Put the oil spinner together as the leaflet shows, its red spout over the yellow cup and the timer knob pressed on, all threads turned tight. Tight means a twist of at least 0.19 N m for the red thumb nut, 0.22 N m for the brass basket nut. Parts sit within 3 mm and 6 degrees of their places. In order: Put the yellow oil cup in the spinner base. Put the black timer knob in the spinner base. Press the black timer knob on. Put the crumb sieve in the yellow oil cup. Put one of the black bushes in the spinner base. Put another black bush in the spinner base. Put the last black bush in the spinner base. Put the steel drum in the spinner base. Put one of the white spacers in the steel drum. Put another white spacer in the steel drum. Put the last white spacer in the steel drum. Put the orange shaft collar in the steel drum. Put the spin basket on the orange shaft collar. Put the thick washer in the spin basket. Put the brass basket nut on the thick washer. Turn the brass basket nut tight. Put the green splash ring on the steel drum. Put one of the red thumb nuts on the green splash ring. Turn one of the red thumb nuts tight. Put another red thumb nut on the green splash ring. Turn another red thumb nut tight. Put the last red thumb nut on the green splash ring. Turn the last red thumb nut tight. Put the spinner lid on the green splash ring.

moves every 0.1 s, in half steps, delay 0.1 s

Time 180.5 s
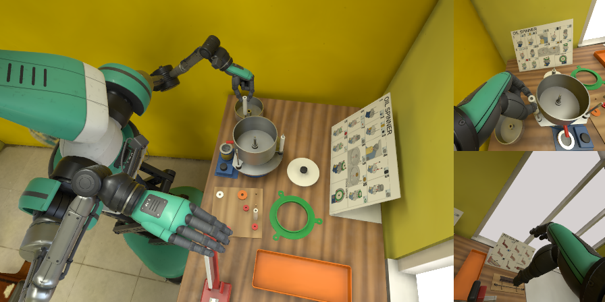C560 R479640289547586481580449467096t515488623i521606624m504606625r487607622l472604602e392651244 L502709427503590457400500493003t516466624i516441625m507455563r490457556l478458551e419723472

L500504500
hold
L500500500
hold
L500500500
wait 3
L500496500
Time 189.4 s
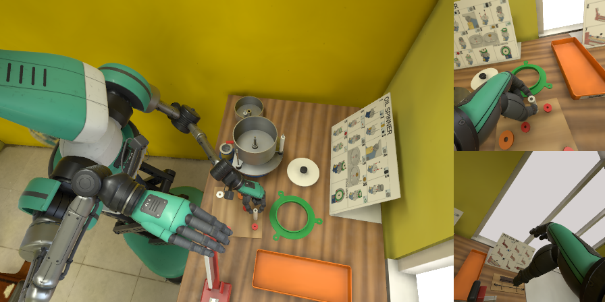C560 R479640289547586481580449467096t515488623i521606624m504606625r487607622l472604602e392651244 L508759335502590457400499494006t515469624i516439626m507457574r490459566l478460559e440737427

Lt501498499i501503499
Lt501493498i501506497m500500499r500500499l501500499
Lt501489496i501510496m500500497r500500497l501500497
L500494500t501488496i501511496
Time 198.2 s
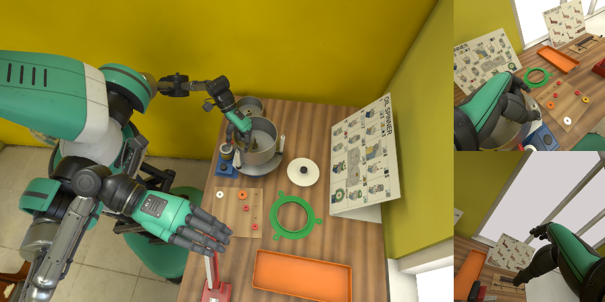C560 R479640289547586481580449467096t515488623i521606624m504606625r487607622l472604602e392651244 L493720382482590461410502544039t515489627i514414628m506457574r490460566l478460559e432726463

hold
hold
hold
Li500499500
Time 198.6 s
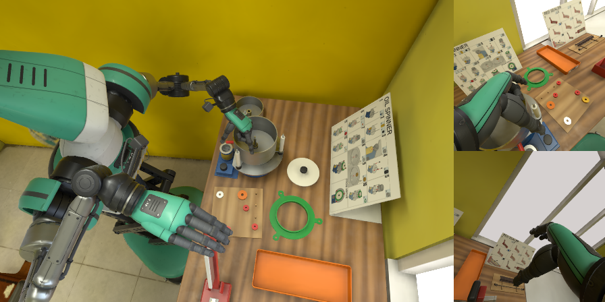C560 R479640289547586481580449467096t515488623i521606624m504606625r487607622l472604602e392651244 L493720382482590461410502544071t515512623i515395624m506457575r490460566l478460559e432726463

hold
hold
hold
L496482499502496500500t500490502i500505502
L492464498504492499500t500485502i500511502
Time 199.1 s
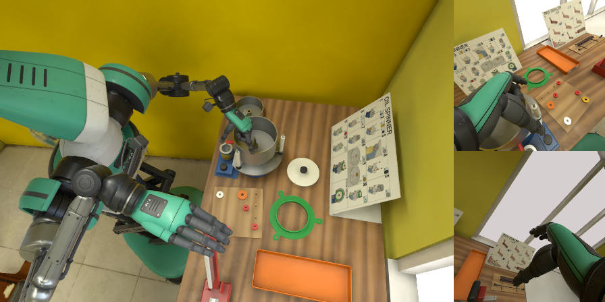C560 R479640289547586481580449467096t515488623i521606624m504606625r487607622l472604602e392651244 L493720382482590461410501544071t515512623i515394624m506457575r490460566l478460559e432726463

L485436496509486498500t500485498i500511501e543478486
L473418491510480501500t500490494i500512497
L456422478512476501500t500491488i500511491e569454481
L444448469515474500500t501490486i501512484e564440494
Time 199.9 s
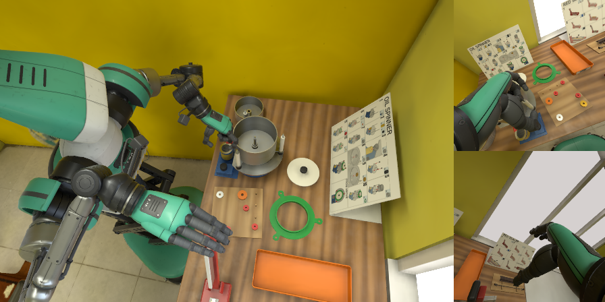C560 R479640289547586481580449467096t515488623i521606624m504606625r487607622l472604602e392651244 L479709373493596473401497515030t516484613i515422614m506457573r490460565l479460558e449712461

L494610466512474501500t500497497i500501501m500500499r500500498l500500499e502534468
L502612468513476499500t500501499i500500498m500500501r500500501l500500501
L511610472515476500500t499501501i500501498m500500501r500500501l500500501
L519610474515474500500t500499501i501503498m500500499r500500499l500500499
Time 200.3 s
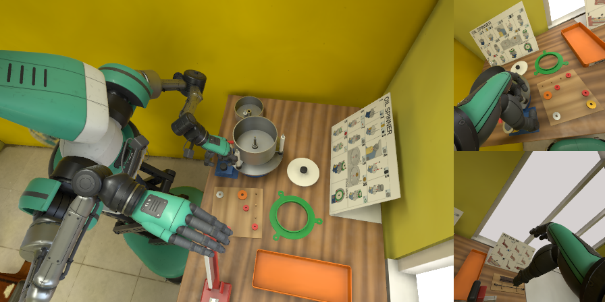C560 R479640289547586481580449467096t515488623i521606624m504606625r487607622l472604602e392651244 L478731366496598480400496497029t516483609i516423610m506457574r490460566l479461559e450716455

L527610476515472500500t500501499i500499500m500499500r500500499l500501500
L533608475513474499500t501498498i500501499m500500499l500500499
L539606477513474499500t500496498i500503499m500500497r500500498l500500498e498526452
L543604478513474499500t500501499i500498498m500500501r500500501l500500501e501522449
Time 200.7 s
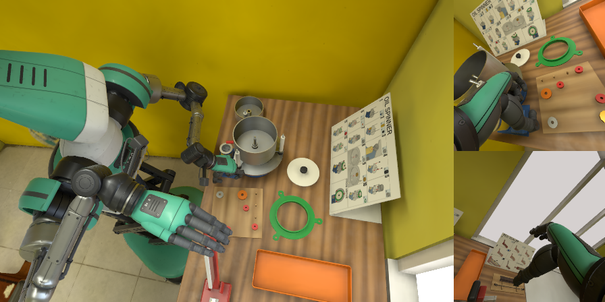C560 R479640289547586481580449467096t515488623i521606624m504606625r487607622l472604602e392651244 L484753362499599490402496478028t516483608i516423609m506456573r490460565l479461558e449724446

L546598483513476499500t500503500i500497499m500500502
L545590487511478499500
L535566491508484500500
L522542495504490499500
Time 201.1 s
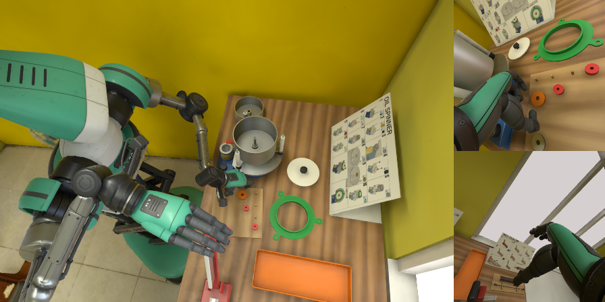C560 R479640289547586481580449467096t515488623i521606624m504606625r487607622l472604602e392651244 L493773359500600498407499462031t516485608i516421608m506456574r490460566l478461559e449729435

L511518499
hold
L500500500
hold
hold
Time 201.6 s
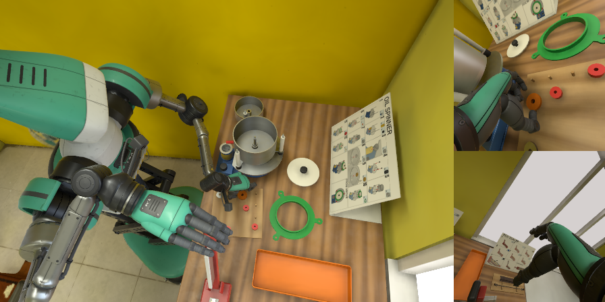C560 R479640289547586481580449467096t515488623i521606624m504606625r487607622l472604602e392651244 L495777358500600499409500460031t516485608i516421608m506456574r490460566l478461560e449730432

L500510500
L500520502
L500528502
L500526502
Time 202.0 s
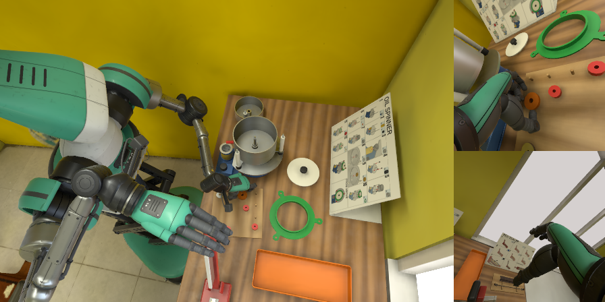C560 R479640289547586481580449467096t515488623i521606624m504606625r487607622l472604602e392651244 L495779358500600499408500460031t516485608i516421608m506456574r490460566l478461560e449731432

L500516500
L500504500500498500500
hold
L500502500
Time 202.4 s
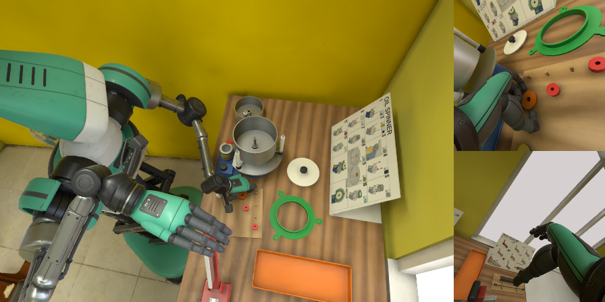C560 R478640289547586481580449467096t515488623i521606624m504606625r487607622l472604602e392651244 L495782359500600499409500459031t515485607i516421608m506456574r490460566l478461560e448731431

hold
Lt501496499i500505500
hold
Lt501496499
Lt501495500i501505500
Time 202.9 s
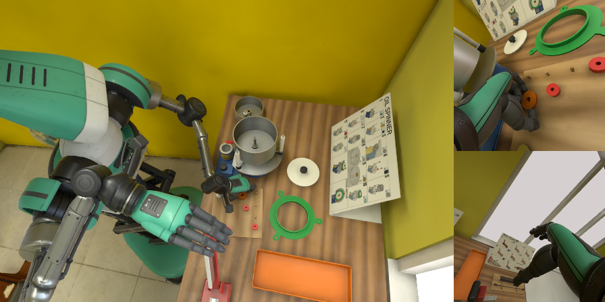C560 R479640289547586481580449467096t515488623i521606624m504606625r487607622l472604602e392651244 L496782359500600499409500459026t516482607i516425608m506456574r490460566l478461560e448731431

Li501505500
Li500505500
Lt500503500i500501500
Lt499500499i500502499m500500498r500500499l501500499
Lt500498499i501503499m500500497r500500497l501500497
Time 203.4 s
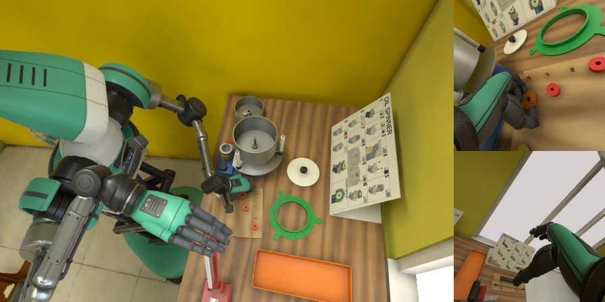C560 R479640289547586481580449467096t515488623i521606624m504606625r487607622l472604602e392651244 L496782359500600499409500459021t517479607i517429608m506456574r490460566l478461560e448731431

Li501504499m500500497
L500494500t500496499i500504499m500500497r500500497l501500497
L500486500i500505499m500500497r500500497l500500498
L500478500m500500497l500500498
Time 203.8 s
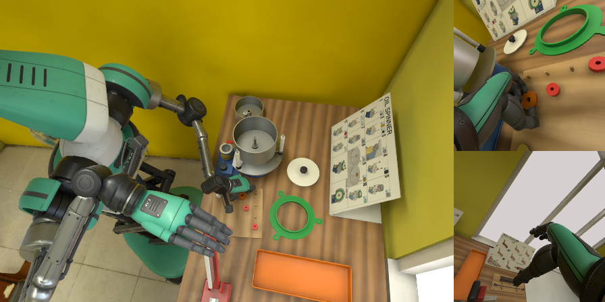C560 R479640289547586481580449467096t515488623i521606624m504606625r487607622l472604602e392651244 L495782359500600499409500459020t517478606i517430607m506456571r490460563l479461556e448731431

L500474500m500500497r500500497l500499498e512490503
L500478500m500500497
hold
Lm500499498r500499499l500499499
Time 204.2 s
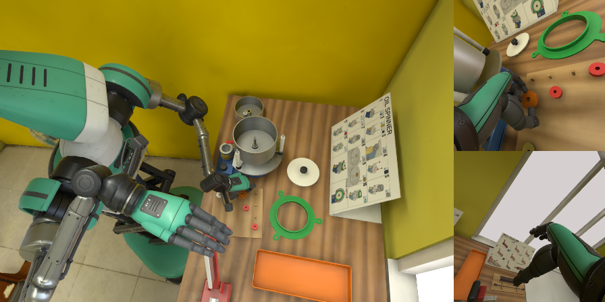C560 R479640289547586481580449467096t515488623i521606624m504606625r487607622l472604602e392651244 L495777359500600499409500459020t517478606i517430608m506456567r490460559l479460554e449730432

hold
hold
L502484500500504500500m500500499r499499499l500499499
L502466500500506500500
L506438501500510500500
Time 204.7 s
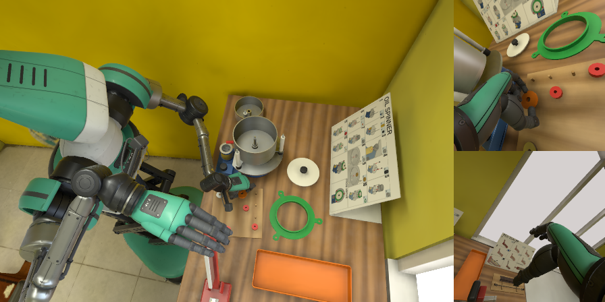C560 R479640289547586481580449467096t515488623i521606624m504606625r487607622l472604602e392651244 L495776358500600499408500460020t517478606i517430608m506455565r490459558l478459553e450730432

L506418501500512500500
L509402504500514500500
L513398505501516502500e530464512
L516396508501516502500e532458512
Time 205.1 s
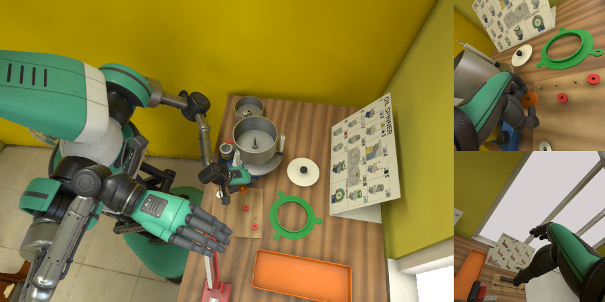C560 R479640289547586481580449467096t515488623i521606624m504606625r487607622l472604602e392651244 L497761359500600499406500467020t517478606i517430608m506455564r490459558l478458552e453726434

L522396512500516500500
L525398517500516500500
L529402522500516500500
L534406529500516500500
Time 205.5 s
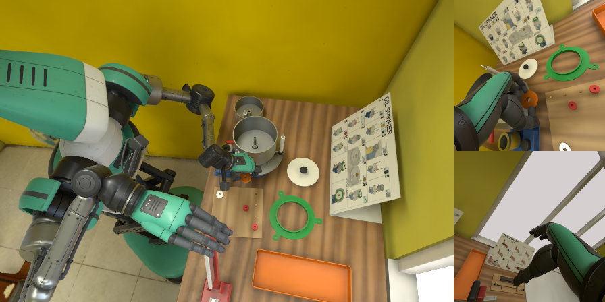C560 R479640289547586481580449467096t515488623i521606624m504606625r487607622l472604602e392651244 L500740361500600500402500478020t517478606i517430608m506455564r490459558l478458552e459718437

L539414541500516500500
L543430557500516500500
L542448571500516500500e494464563
L536474584500516500500
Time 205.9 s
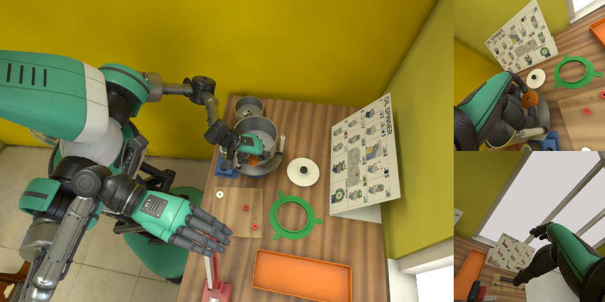C560 R479640288547586481580449467096t515488623i521606624m504606625r487607622l472604602e392651244 L508723369500600500401500490020t517478606i517430608m506455564r490459558l478458552e461710443

L526496591500516500500
L513524594500516500500
L502542589500516500500
L490554578500516500500
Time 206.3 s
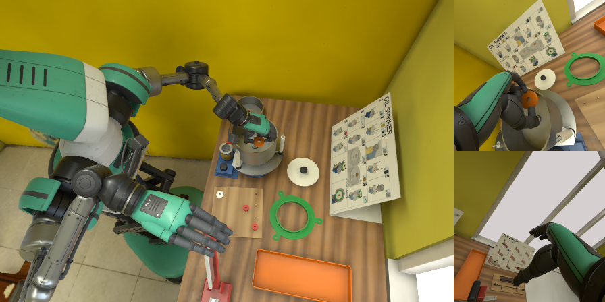C560 R479640289547586481580449467096t515488623i521606624m504606625r487607622l472604602e392651244 L513721387500600500400500501020t517478606i517430608m506455564r490459558l478458552e454706460

L484556562500514500500
L486546540500508500500
L491532518500504500500
L497516505
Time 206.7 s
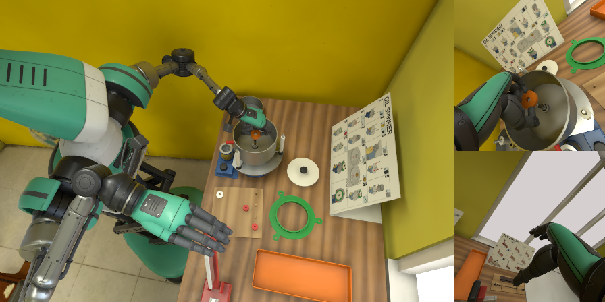C560 R479640289547586481580449467096t515488623i521606624m504606625r487607622l472604602e392651244 L511732400500600500401500510020t517478606i517430608m506455564r490459558l478458552e441703474

hold
hold
hold
hold
L500502502
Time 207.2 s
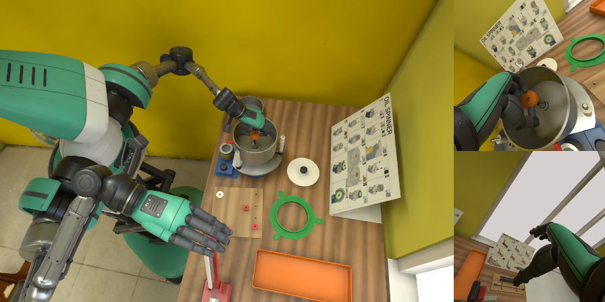C560 R479640289547586481580449467096t515488623i521606624m504606625r487607622l472604602e392651244 L510734401500600500401500511020t517478606i517430608m506455564r490459558l478458552e440703475

L501506502
L501510502
L500510500
L500510500
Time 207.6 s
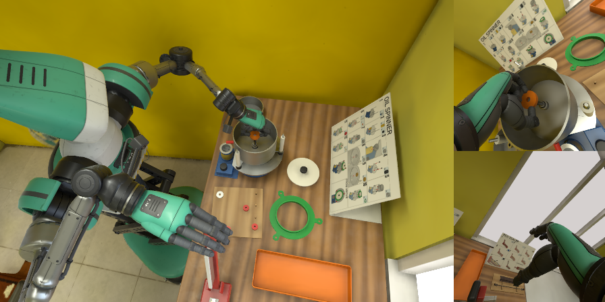C560 R479640289547586481580449467096t515488623i521606624m504606625r487607622l472604602e392651244 L510736401500600500401500511020t517478606i517430608m506455564r490459558l478458552e439703475

L500510500
L500512500
L500512500
L500512500
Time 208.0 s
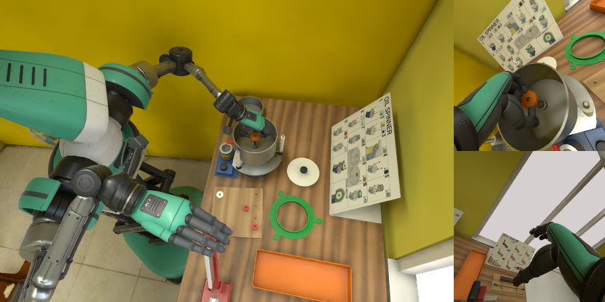C560 R479640289547586481580449467096t515488623i521606624m504606625r487607622l472604602e392651244 L511738401500600500401500511020t517478606i517430608m506455564r490459558l478458552e439704475

L500512500
L498512500
L498510500
L500510500
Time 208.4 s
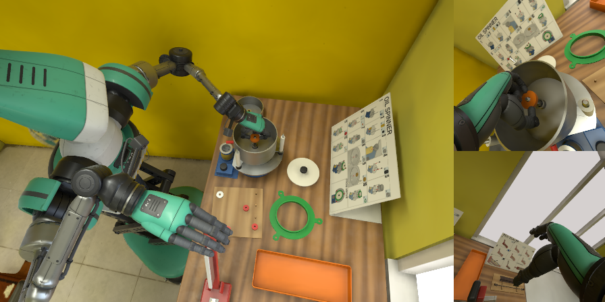C560 R479640289547586481580449467096t515488623i521606624m504606625r487607622l472604602e392651244 L510741401500600500401500511020t517478606i517430608m506455564r490459558l478458552e438704475

L500510500
L500508500
hold
hold
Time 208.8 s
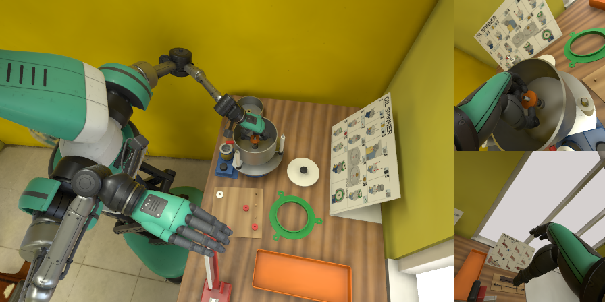C560 R479640289547586481580449467096t515488623i521606624m504606625r487607622l472604602e392651244 L511742401500600500401500511020t517478606i517430608m506455564r490459558l478458552e438705475

hold
L500510500
L500524500
L498536501
L498538500
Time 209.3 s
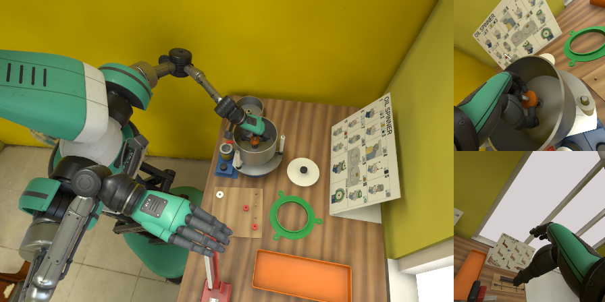C560 R479640289547586481580449467096t515488623i521606624m504606625r487607622l472604602e392651244 L511745401500600500401500511020t517478606i517430608m506455564r490459558l478458552e438705475

L500528500
L500516500
hold
Lt500499500i500504498m500500501r500499500
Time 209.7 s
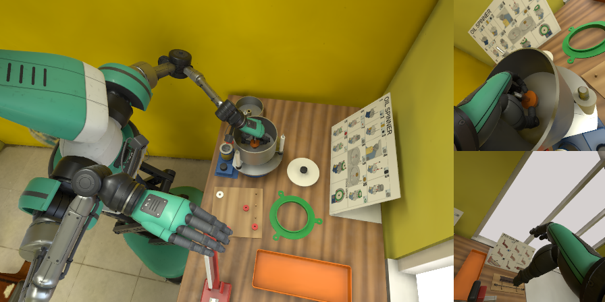C560 R479640289547586481580449467096t515488623i521606624m504606625r487607622l472604602e392651244 L511750401500600499401500511020t517477606i517430608m506455564r490459558l478458552e437707475

Lm500500502r500500501l501501501
hold
Li501504499m500501502
Lt500499500i500502500m500500501
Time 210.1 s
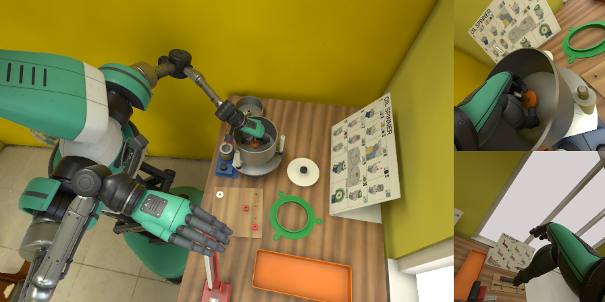C560 R479640289547586481580449467096t515488623i521606624m504606625r487607622l472604602e392651244 L511751401500600499401500511020t517478607i517430607m506455565r490459559l479459553e437707475

Lt500500499i500501500m500500499r500500499l500499499
Lt500501500i500499500
Lt500502500i500498500
L500496500t500503500i500498499
L500490500t499503500i499497500
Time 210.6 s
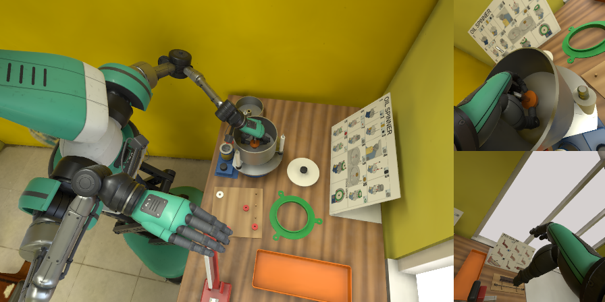C560 R479640289547586481580449467096t515488623i521606624m504606625r487607622l472604602e392651244 L511751401500600499401500511022t517479607i517428608m506456565r490459558l478458552e437707475

L500476500t499505501i499494501m500500502r500500502l500502502
L499456498m500500503r500500504l500501503
L498436500m500501509r500501503l501503504e511478505
L500420500m500502506r500500502l501502503
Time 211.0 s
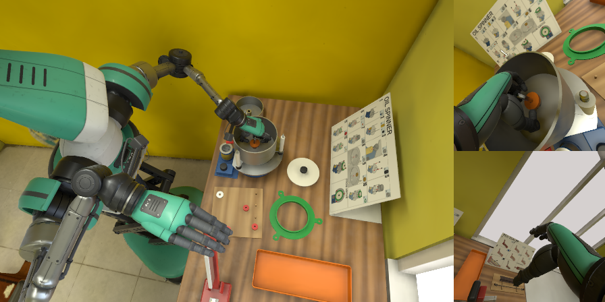C560 R479640289547586481580449467096t515488623i521606624m504606625r487607622l472604602e392651244 L510746401500600499401500511030t516484608i516423608m506456566r490459560l478460554e437706475

L502422500i500499500m500500506r500500502l501501503
L500436500m500499502r500500502
L500460500m500499501r500500502
L500482500r500500502l500500501
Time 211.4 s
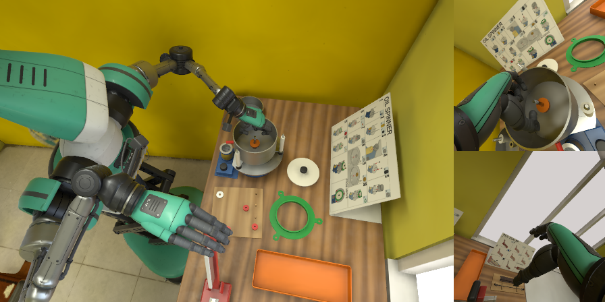C560 R479640289547586481580449467096t515488623i521606624m504606625r487607622l472604602e392651244 L510732401500600499401500511031t516485608i516421608m506457574r490459563l479461558e440702475

Lr500500502l500500501
hold
hold
Le499510496
Le497532487
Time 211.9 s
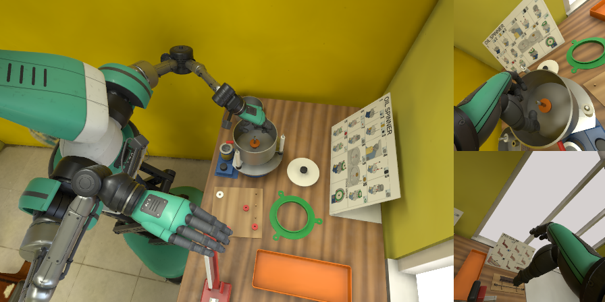C560 R479640289547586481580449467096t515488623i521606624m504606625r487607622l472604602e392651244 L510729401500600500401500511031t516485608i516421608m506456574r490459565l479461559e441702475

Le494554476
Le492566467
L500498500e490568458
Le490568452
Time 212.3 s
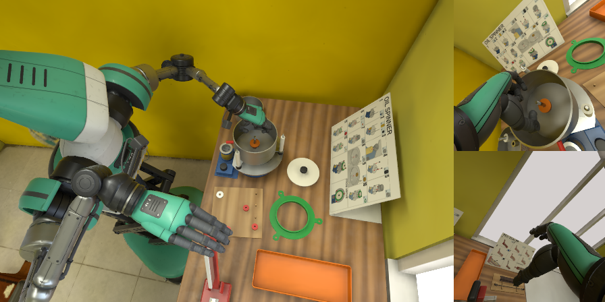C560 R479640289547586481580449467096t515488623i521606624m504606625r487607622l472604602e392651244 L510729401500600499401500511031t516485608i516421608m506456574r490459565l479461559e440711471

Le491566448
Le493546461
hold
hold
